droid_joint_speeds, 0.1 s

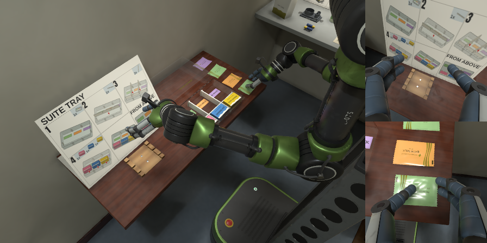R joints 26 -16 90 47 -80 27, 424 -257 20, 57 3 -82, 20 -97 10, 38, tips 0 -28 145, 12 26 147, -12 30 147. L joints 30 -16 116 52 -69 55, 507 354 220, 72 26 -64, 34 -94 0, 82, tips 0 50 145, 12 -49 146, -12 -49 147. Torso joints 817. Base. Camera 56 664 895, 40 -47 -79, -74 -67 2

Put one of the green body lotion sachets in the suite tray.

[-0.02, 0.00, 0.01, -0.06, -0.01, -0.03, 0.77, 0.000, 0.009, 0.000, 0.000, -0.015, 0.000, 0.000, -0.012, 0.001, 0.00, 0.00, 0.00, 0.00, 0.00, 0.00, 0.35, 0.000, 0.000, 0.000, 0.000, 0.000, 0.000, 0.000, 0.000, 0.000, 0.000, 0.000, 0.000, 0.00]
